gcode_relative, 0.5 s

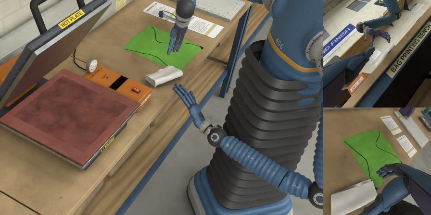R 447 -309 990, 30 33 -90, -43 -79 -44, 116, tips 15 -27 139, 23 111 142, 6 111 142, -10 112 137. L 453 -88 803, 52 -71 -47, -13 48 -87, 31, tips 62 -120 84, 27 -161 111, 4 -172 117, -18 -163 112. Camera 1073 1242 2157, -27 -68 -68, -95 28 11

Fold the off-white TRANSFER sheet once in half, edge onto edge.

T1 G91 G1 X0.0 Y-0.1 Z0.0 A0.0 B0.0 C0.0 S72.7
T1 M100 (thumb) 75.5 107.9 -32.2
T1 M100 (index) 3.7 42.3 -22.3
T1 M100 (middle) -1.2 45.2 -10.0
T1 M100 (ring) -4.2 30.9 -8.6
T2 G91 G1 X0.0 Y-0.1 Z0.0
